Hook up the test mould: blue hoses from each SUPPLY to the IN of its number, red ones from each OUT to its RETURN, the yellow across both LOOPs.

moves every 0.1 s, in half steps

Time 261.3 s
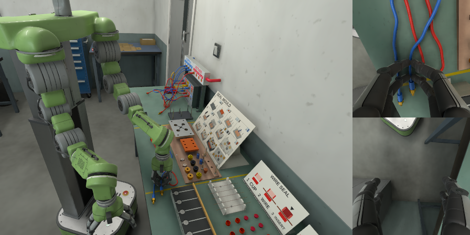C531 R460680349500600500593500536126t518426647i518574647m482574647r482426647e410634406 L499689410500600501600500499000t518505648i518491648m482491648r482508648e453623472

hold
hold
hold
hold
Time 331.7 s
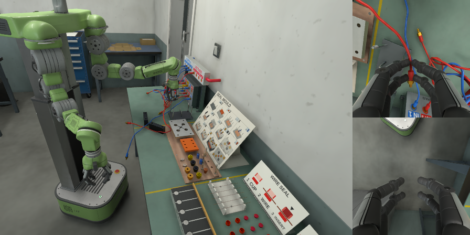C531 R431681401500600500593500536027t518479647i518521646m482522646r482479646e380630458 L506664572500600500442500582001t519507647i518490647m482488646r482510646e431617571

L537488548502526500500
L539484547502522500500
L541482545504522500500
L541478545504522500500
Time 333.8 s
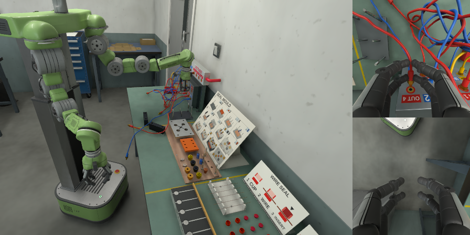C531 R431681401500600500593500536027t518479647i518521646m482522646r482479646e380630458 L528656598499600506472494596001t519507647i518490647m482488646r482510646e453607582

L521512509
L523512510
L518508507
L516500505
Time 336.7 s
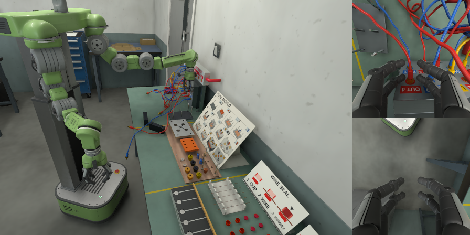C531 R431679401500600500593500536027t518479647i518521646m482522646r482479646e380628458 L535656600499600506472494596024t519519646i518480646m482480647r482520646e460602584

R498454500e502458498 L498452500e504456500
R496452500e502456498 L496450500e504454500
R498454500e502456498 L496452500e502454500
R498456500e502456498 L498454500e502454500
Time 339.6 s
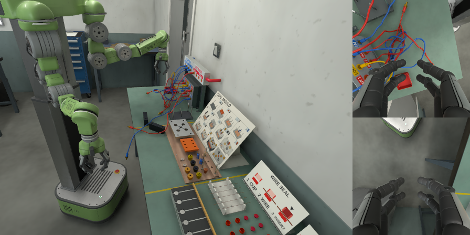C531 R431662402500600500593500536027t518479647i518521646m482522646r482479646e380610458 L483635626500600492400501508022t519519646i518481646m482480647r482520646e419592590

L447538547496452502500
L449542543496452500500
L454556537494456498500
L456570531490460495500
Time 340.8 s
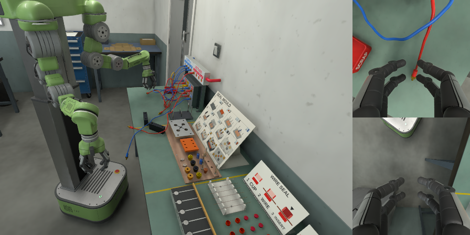C531 R431662402500600500593500536027t518479647i518521646m482522646r482479646e380610458 L460675642520596478427500431022t519519646i518481646m482480647r482520646e404611592

hold
L492508501496508496500t500499500i500502500m500502500r500498500
L484518503491518491500t500495498i500508497m500509497r500492497
L480524505487524491500t500499500i500502500m500502500r500498500
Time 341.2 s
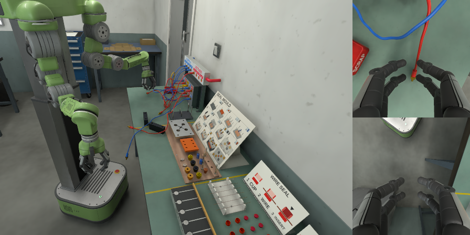C531 R431662401500600500593500536027t518479647i518521646m482522646r482479646e380611458 L458677642522594474423500436019t519518646i518483646m482483646r482518646e404611594

L480526503487524491500t500494498i500508497m500508497r500492497
L486526499491518491500t500501501i500497501m500497501r500503501
L492526495494512494500i500497501m500497501r500502501
L498522494496506498500r500504502
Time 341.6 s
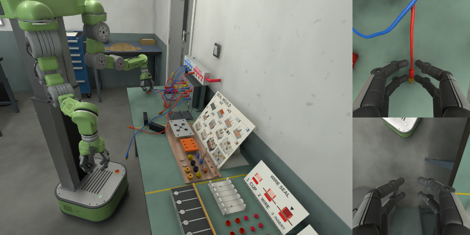C531 R431662402500600500593500536027t518479647i518521646m482522646r482479646e380610458 L456683642523590463415500448015t519516646i518485645m482485646r482515645e404613599

L501518492500502500500
L500510494
hold
hold
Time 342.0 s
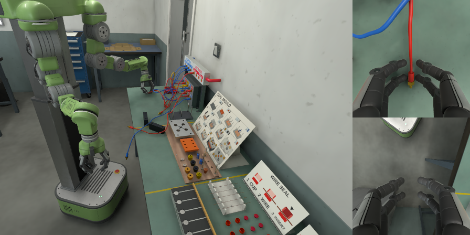C531 R431662402500600500593500536027t518479647i518521646m482522646r482479646e380610458 L456685641522590463414500449018t519517646i518483646m482483646r482517646e405614599

Lt500498500i500502500m500502500r500498500
Lt500496500i500504500m500504500r500495500
Lt500496500
Lt500496500i500504500m500505500r500495500
Lt500496500i500504500m500505500r500495500
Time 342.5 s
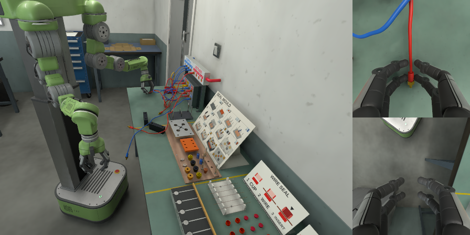C531 R431662402500600500593500536027t518479647i518521646m482522646r482479646e380610458 L456685641522590463414500449009t519512646i518487646m482486647r482513647e404614599

Lt500496500i500504500m500499500r500500499
Lt500496500i500504500m500499499r500500499
Lt500496500i500505500m500499499r500500499
Lt500495500i500505500
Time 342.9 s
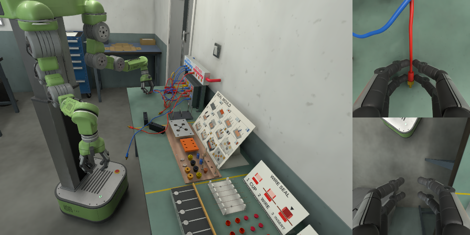C531 R431662402500600500593500536027t518479647i518521646m482522646r482479646e380610458 L456685641522590463414500449004t519509647i518489647m482485646r482513646e404614599

Lt500495500i500506500
Lt500493499i500507499
Lt500492497i500511496m500507498r500493498
Lt500481490i500526486m500523490r500477490
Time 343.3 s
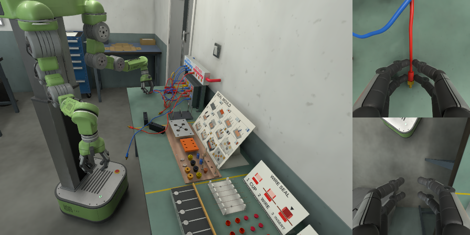C531 R431662402500600500593500536027t518479647i518521646m482522646r482479646e380610458 L456685641522590463414500449003t519509648i518490648m482486646r482512646e404614599

Lt500472482i500539474m500535479r500465479
L498498500t500469480i500542470m500537476r500463476
L502486500
L506474498
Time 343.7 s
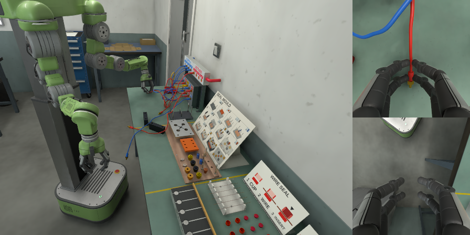C531 R431662402500600500593500536027t518479647i518521646m482522646r482479646e380611458 L457684641522590463414500449002t519508648i518490648m482488645r482510645e405614599

L508470499
L504474496
L502484498
hold
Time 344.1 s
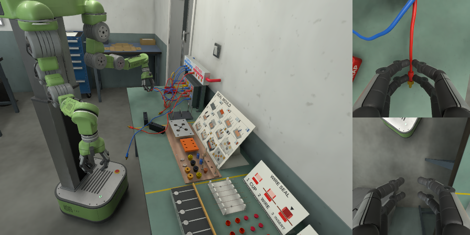C531 R431662402500600500593500536027t518479647i518521646m482522646r482479646e380611458 L458679641522590463414500449002t519508648i518490648m482488645r482510645e405611598

hold
hold
L506480500502504502500
L514460501508508505500
L526440500514510505500
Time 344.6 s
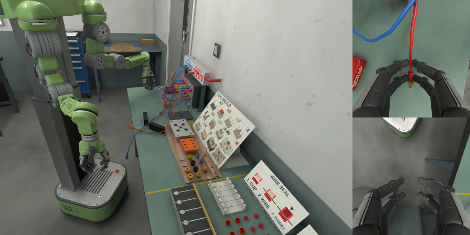C531 R431662402500600500593500536027t518479647i518521646m482522646r482479646e380610458 L460675641520592465413500451002t519508648i518490648m482488645r482510645e406609598

L532426498516514507500
L539418492516520507500
L543420487516524507500
L545426479514530505500
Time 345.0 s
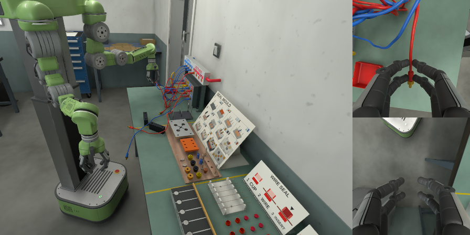C531 R431662402500600500593500536027t518479647i518521646m482522646r482479646e380611458 L468659640510596474407500464002t519508648i518490648m482488645r482510645e411602597

L546428473512532503500e534472496
L546428469510534503500e534476496
L548430469510534503500e538472496
L548436467510534501500
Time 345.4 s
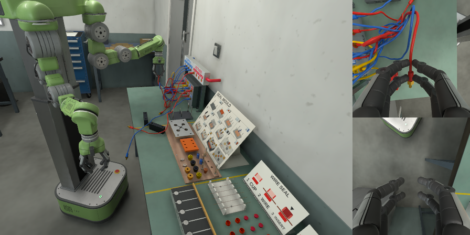C531 R431662402500600500593500536027t518479647i518521646m482522646r482479646e380610458 L479643634502598482401500489002t519508648i518490648m482488645r482510645e419595596

L544446465510536501500
L542456463508540499500
L541464461506542496500
L541470459504542496500
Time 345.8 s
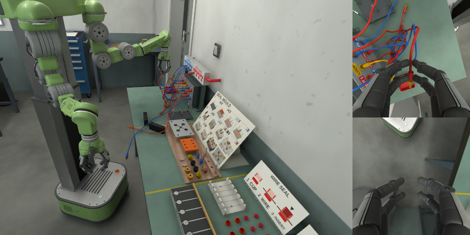C531 R431662402500600500593500536027t518479647i518521646m482522646r482479646e380610458 L488634627499599488401501515002t519508648i518490648m482488645r482510645e426590594

L541472459506542496500
L541470459506542496500
L541472459506544498500
L540476462506544496500
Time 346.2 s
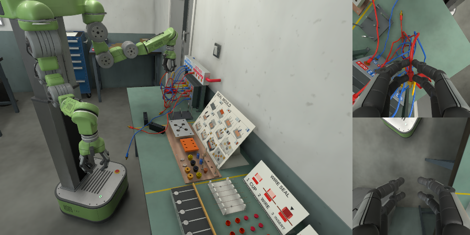C531 R431662402500600500593500536027t518479647i518521646m482522646r482479646e380610458 L499627617497600494414501550002t519508648i518490648m482488645r482510645e433587591

Re500502500 L538480464504542496500e529486486
L542484465504542496500e533486486
L548488465502542496500e539488488
L550492467502542496500e539488488
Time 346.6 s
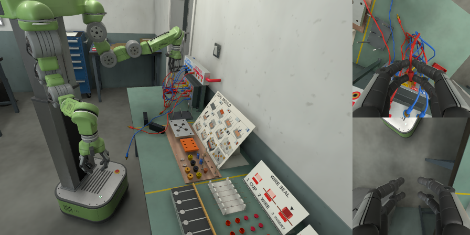C531 R431662402500600500593500536027t518479647i518521646m482522646r482479646e380611458 L507624610498600498432500573002t519508648i518490648m482488645r482510645e440584588

L548492471502542496500
L546496475502542496500
L547498481500538496500
L557504490500528496500e546488499
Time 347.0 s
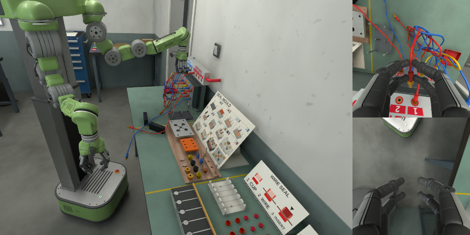C531 R431662402500600500593500536027t518479647i518521646m482522646r482479646e380611458 L520624604499600500462500592002t519508648i518490648m482488645r482510645e449583586

Re502498498 L566508496500518496500e556484504
L556508502500512496500
L538504502500508498500
L518500501500504498500
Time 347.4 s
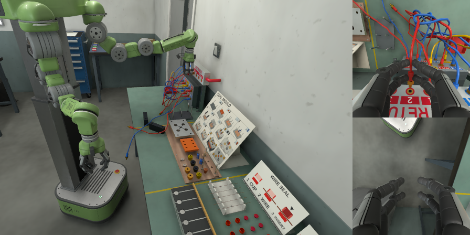C531 R431662402500600500593500536027t518479647i518521646m482522646r482479646e380611458 L532626604500600500472500596002t519508648i518490648m482488645r482510645e459579587

hold
L496496500
hold
hold
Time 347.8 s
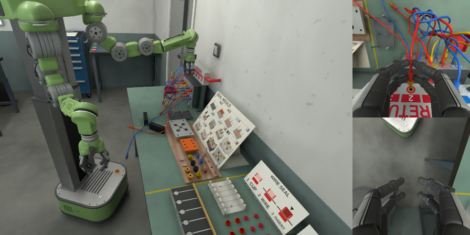C531 R431662402500600500593500536027t518479647i518521646m482522646r482479646e380611458 L533626604501600500473501596002t519508648i518490648m482488645r482510645e459579587

hold
hold
L508502505
L517508509
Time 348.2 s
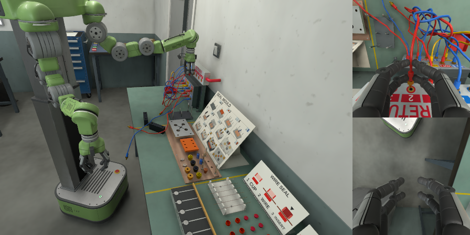C531 R431662402500600500593500536027t518479647i518521646m482522646r482479646e380611458 L534626604501600500472501596002t519508648i518490648m482488645r482510645e460579587

L520510507
L516510505
L514504505
L512496505502498498500
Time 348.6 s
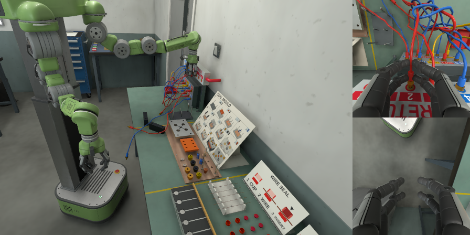C531 R431662402500600500593500536027t518479647i518521646m482522646r482479646e380611458 L538629606500600499473501596002t519508648i518490648m482488645r482510645e464577589

L514494503m500536478
L516498503500500500500m500536477
L520496505
L522496507
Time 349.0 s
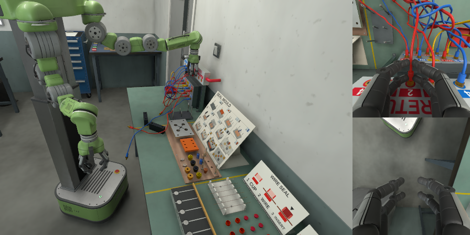C531 R431662401500600500593500536027t518479647i518521646m482522646r482479646e380611458 L541628606500600500472500596002t519508648i518490648m482488645r482510645e467573589

L516500505
hold
hold
hold
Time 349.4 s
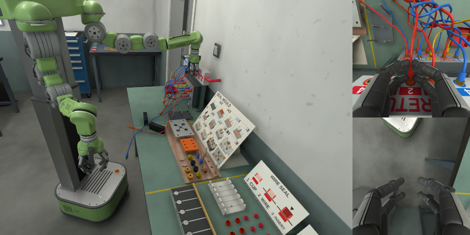C531 R431662401500600500593500536027t518479647i518521646m482522646r482479646e380611458 L541628606500600500472500596002t519508648i518490648m482488645r482510645e467572589

L508500503
L500500500
L496500500
L492500499
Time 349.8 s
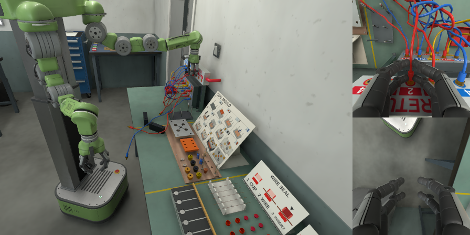C531 R431662401500600500593500536027t518479647i518521646m482522646r482479646e380611458 L541628606500600500472500596002t519508648i518490648m482489645r482510645e466574589

L492498497
hold
hold
L496498500t500471481i500541471m500535478r500465477
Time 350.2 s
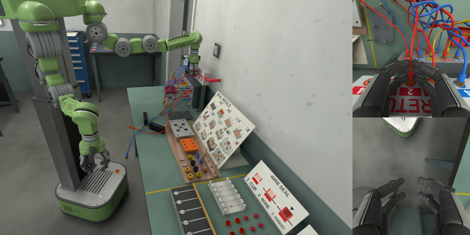C531 R432662402500600500593500536027t518479647i518521646m482522646r482479646e380611458 L541628606501600500472500596002t519508648i518490648m482489645r482510645e465575589

L498498500t500479487i500531480m500527485r500474485
Lt500497495i500509493m500508496r500493496
Lt500510499i500493499m500494501r500507501
Lt500511499i500490499m500492501r500509501
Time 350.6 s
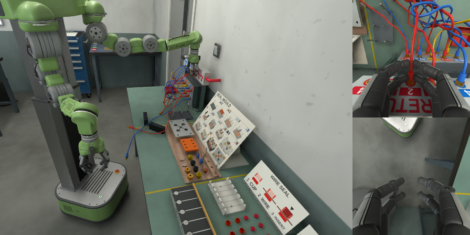C531 R431662402500600500593500536027t518479647i518521646m482522646r482479646e380611458 L541628606501600500472500596004t519510646i518490646m482487645r482512645e465575589

Lt500512501i500488501m500491502r500510502
Lt500505501i500493501m500494501r500506501
Li500498500m500498500r500502500
Lt500499500m500501500
Li500501500
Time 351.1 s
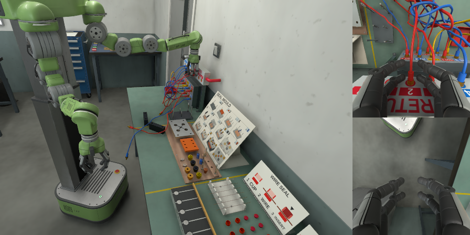C531 R431662402500600500593500536027t518479647i518521646m482522646r482479646e380611458 L541628606501600500472500596023t519520647i518480646m482480647r482520647e465575589

L496498500
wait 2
L490480495500500502500
L483464491500504504500
L475464480500514504500
